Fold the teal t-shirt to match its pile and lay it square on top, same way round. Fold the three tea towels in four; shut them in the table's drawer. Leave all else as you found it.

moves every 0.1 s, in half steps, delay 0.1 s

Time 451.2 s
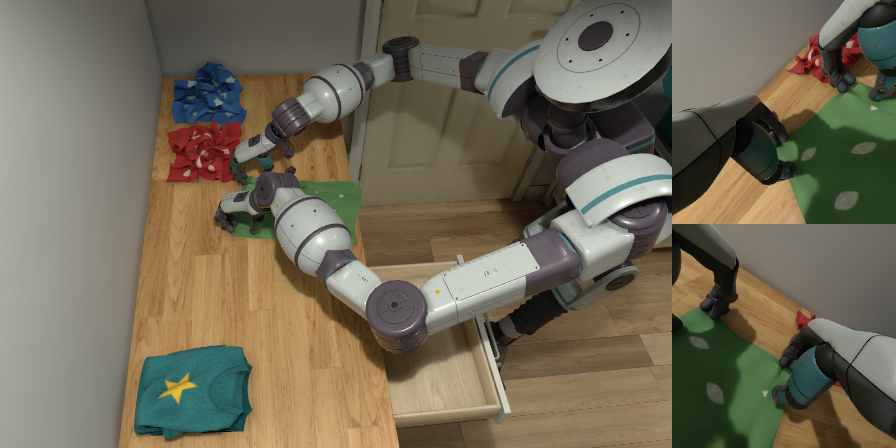C552 R449798525500600500400500500038t521529653i530587654m506587654e558746606 L447799481500600501596500472038t521471653i530413654m506413654e538733378

L500508500
L500508500
hold
Rt500500501
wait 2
R499508502498500499500
R499508502501500496500
R497508500501500496500 L499510502i500500501
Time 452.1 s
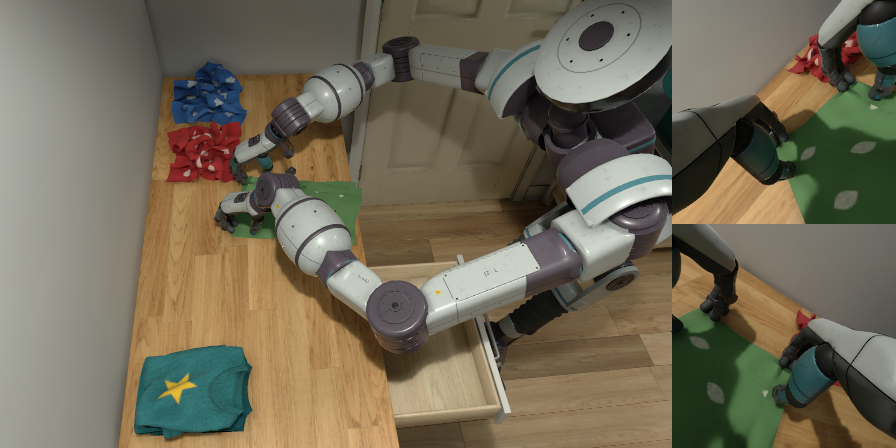C552 R449798525501600500400501500037t521529654i530587654m506587654e558747606 L447800481500600501596500472038t521471653i530413654m506413654e538733378

R498508499t500499500
hold
L500510500i500499500m500499501
hold
hold
Rt500503499i500499500m500498500 Lt500498500i500503500m500502500
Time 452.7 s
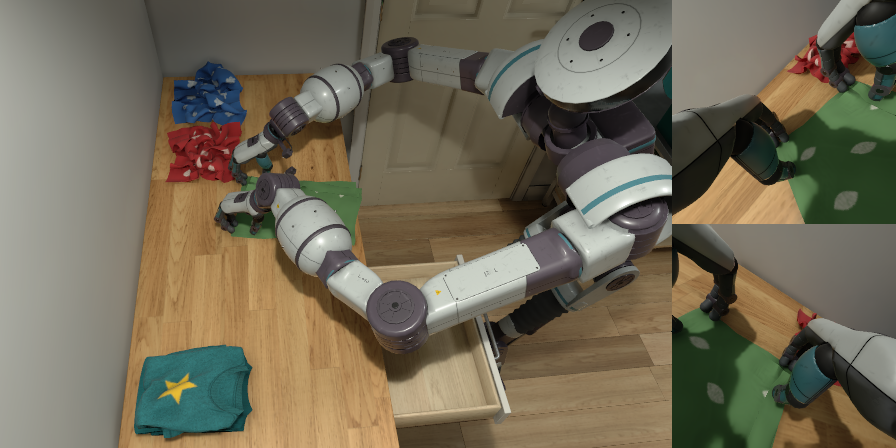C552 R449798525503600500400503500038t521529654i530587654m506587654e558747605 L447800481499600501596501472038t521471653i530413655m506413655e538733378

Rt500506499i500496500m500495500 Lt500495500i500506500m500505500
Rt500505500 Lm500505500
R499510502m500495500 Lt500495500i500506500m500505500
Rt500503500i500496500m500495500 L498508499t500495500i500506500m500505500
Rt500505500m500495500 Lt500495500i500507500m500505500
R499508502i500496500m500495500 L498510499t500495500i500507500m500505500
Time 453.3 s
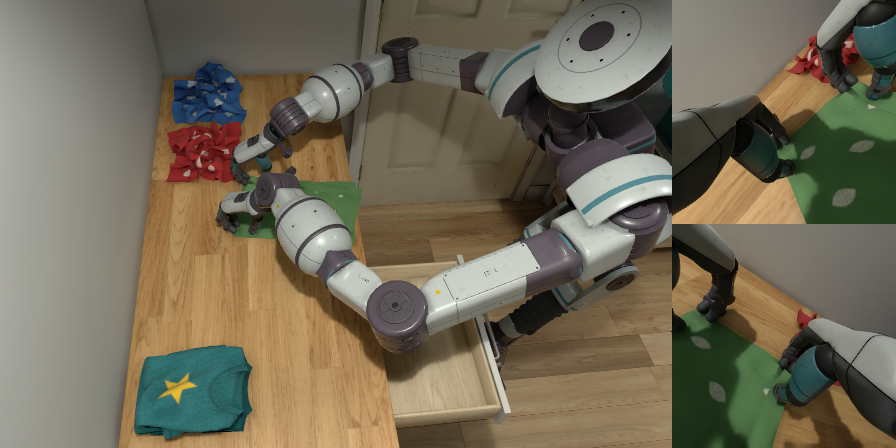C552 R449799525503600500400503500028t521533653i530583654m506581654e558747605 L447800481500600501596501472027t521467653i530420655m506420655e538733378

Rt500505500i500496500m500495500 Lt500494500i500507500m500505500
Rt500506499i500496500m500495500 L501510498498500499500t500494500i500508499m500505500
Rt501507499i500495500m500495500 Lt500494500i500508499m500505500
R499510502i500495500m500495500 Lt500493499i500508499m500505500
Rt500505500i500495500m500495500 Lt500493499i500507499m500506499
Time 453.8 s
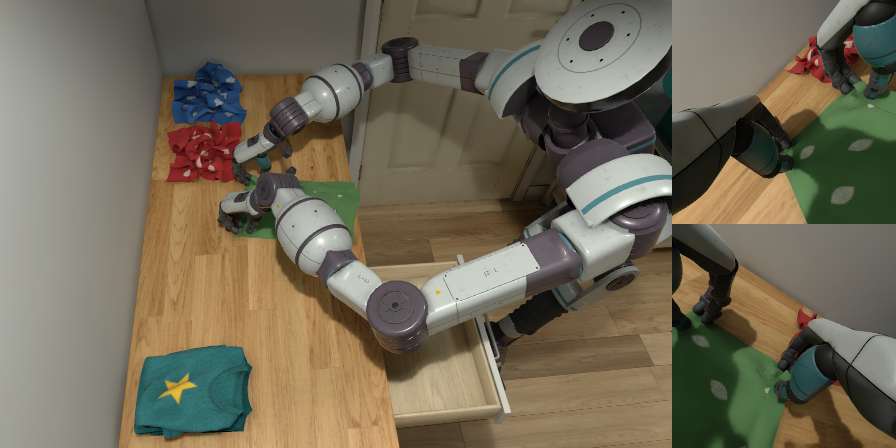C552 R449798525503600500400503500018t521538653i530578655m506573655e557747605 L447800481499600501596501472012t521461654i530430655m506427655e538733378

Rt500505500i500495500m500495500 Lt500493499i500507499m500506499
Rt500505500i500494500m500495500 Lt500494499i500506499m500506499
Rt500501500i500494500m500494500 Lt500499499i500501499m500505500
R499508502i500493499m500494499 Lm500504500
Ri500493499m500494499 L498512499m500504500
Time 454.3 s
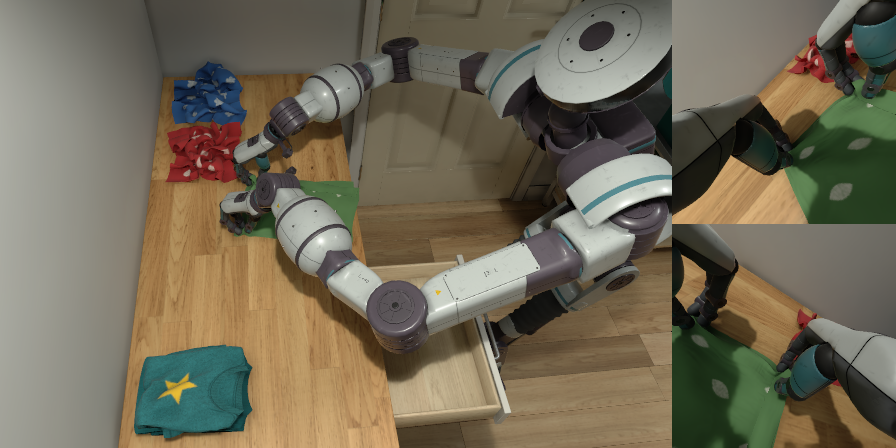C552 R449798525503600500400503500008t521540654i530572655m506566655e558747605 L447800481499600501596501472001t522456654i530434655m506435654e538733378

Ri500493499 Lt500492498i499507498m500501499
Ri500494500 L500510500t502479493i499515495m501504497
R499510502i500494499 Lt504467487i499522490m501508495
Rt501511498i499494498m500497499 Lt504467485i499523489m501508495
R500508503t503525492i499487493m500493496
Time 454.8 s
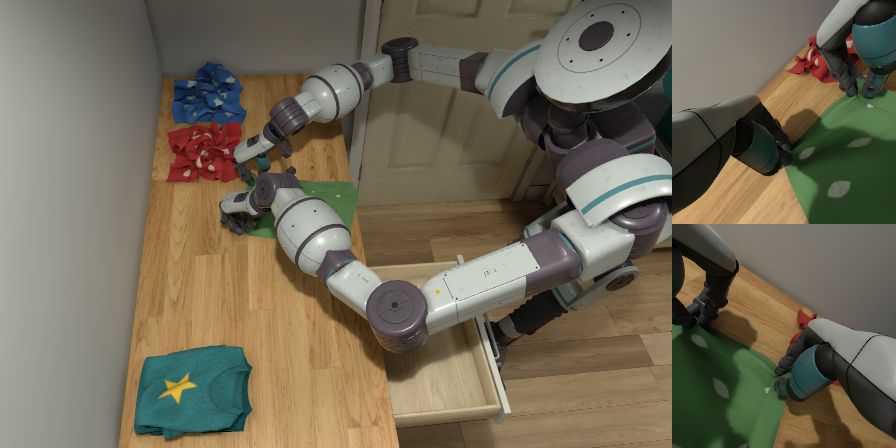C552 R449798525503600500400503500002t521540654i530564655m506561654e557747605 L446800481499600501596501472000t521453652i529436655m506439653e538733378

Rt504536486i499479490m501489494 Lt505468486
Rt505538484i499478489 L500510497i500524489m500508496
R497510503
Lt504468486
Ri500478489 Lt504467486i499525489
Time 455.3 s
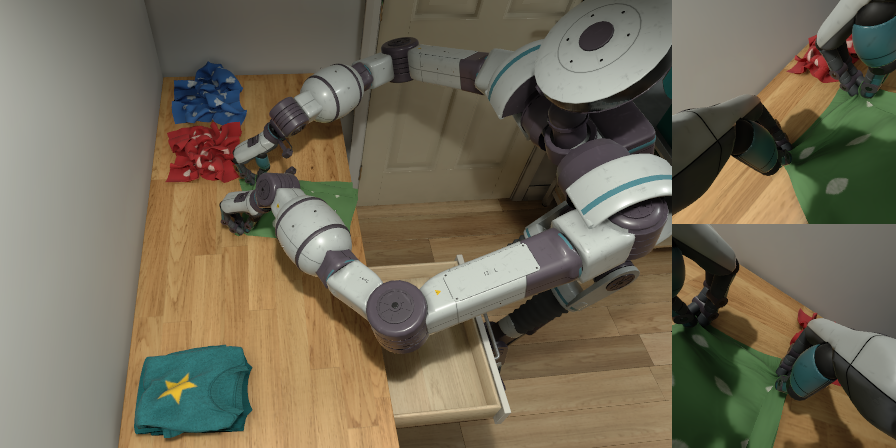C552 R449799525503600500400503500000t521543654i529563654m506560654e558747605 L447800481499600501596501472000t521452652i529435655m506441651e538733378

Rm501488493
hold
Lt505467485i498526488m500502500
hold
Lt505466485
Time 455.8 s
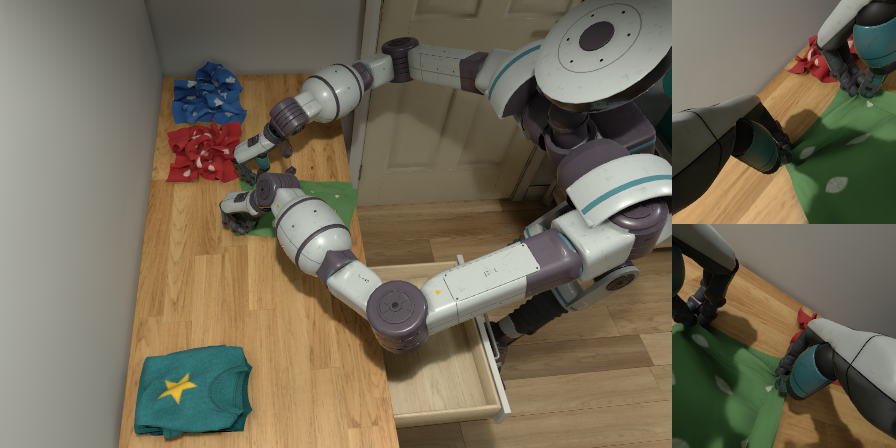C552 R449799525503600500400503500000t521543653i529563654m504560654e558747605 L447800481499600501596501472000t521452653i530436655m506446650e538733378

Lm501502499
R499508502500500500500 Li498526488
Lm500503499
hold
R497510503 Lt505465484
Li498527488
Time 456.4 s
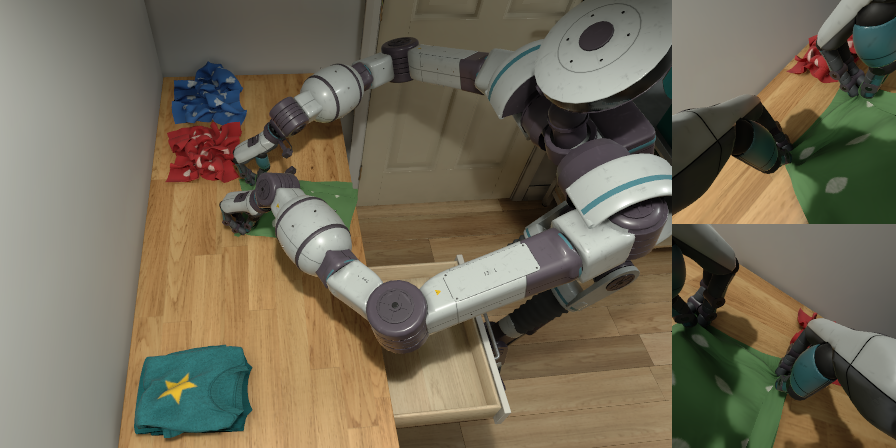C552 R449799525503600500400503500000t521543653i529563654m504560654e558747605 L447800481500600501596501472000t521452653i530436655m506447650e538733378

hold
Lt505464484
L498510499
hold
Lm501502499
hold
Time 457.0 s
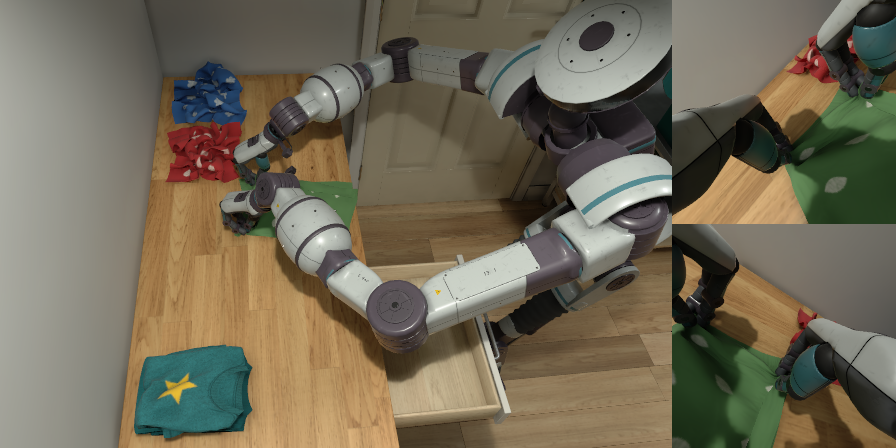C552 R449799525503600500400503500000t521543653i529563654m504560654e558747605 L447800481500600501596501472000t521452653i530437655m506448650e538733378

hold
hold
R500492503 L503494497
R502476501500500503500 L504476498
R504464501m503489494 L504462498m500503498
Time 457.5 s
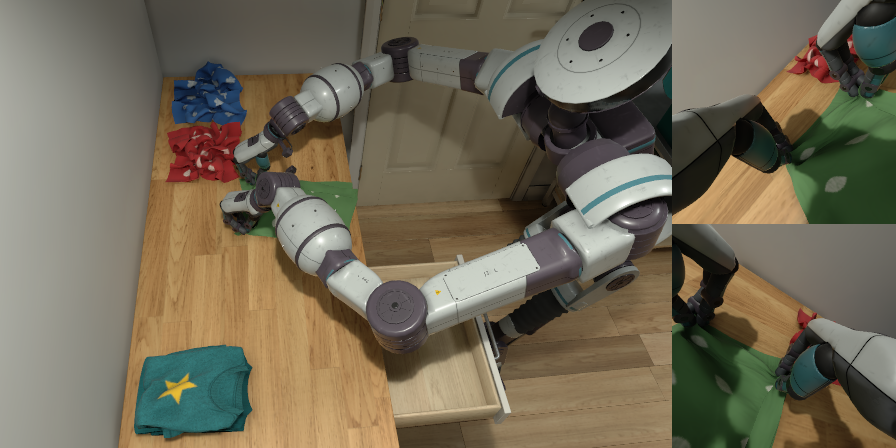C552 R449797525503600500400503500000t521544653i529562654m504560654e558747605 L447799481500600501596500472000t521452653i530437655m507447650e538733378

R508460499500500503500 L507456501
R507458501 L507456498e496474492
R506460499500500503500i499479490 L507456498e496472492
R506460499 L506458499e496474492
R507464501502500501500 L506462499
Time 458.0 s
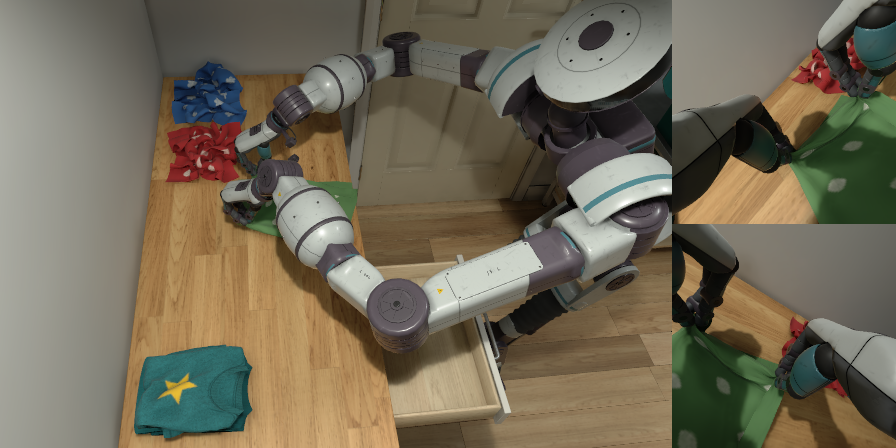C552 R450787525500600500400500500000t523546653i530561654m509560654e558743607 L449788481500600500596500472000t521452653i530437655m507447650e537727375

R504476501 L503474500
hold
hold
hold
hold
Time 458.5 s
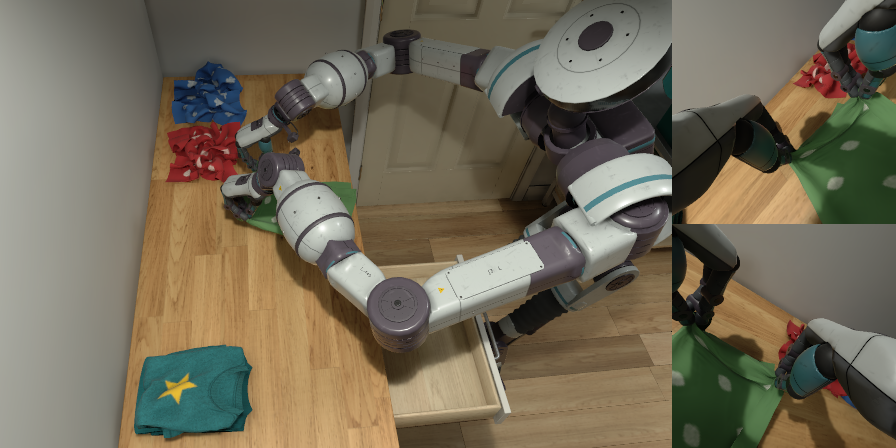C552 R451783525500600500400500500000t523546653i530561654m509560654e558741608 L449783481500600500596500472000t521452653i530437655m507447650e537725375

hold
R499516494500486500500
R500532487498474499500
R498542483500466497500
R498538483500466497500
